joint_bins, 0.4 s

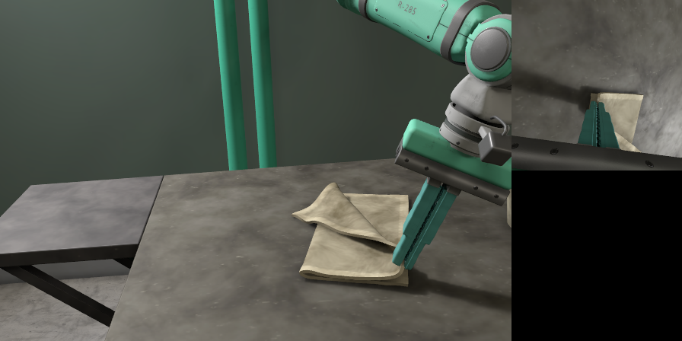R joints 77 83 -105 56 77 -89 45, 442 -620 33, -33 -17 -93, -82 -43 37, 2. Camera 734 -1176 389, -66 66 -35, 73 68 -7

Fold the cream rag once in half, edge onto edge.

129 131 132 134 128 123 132 29
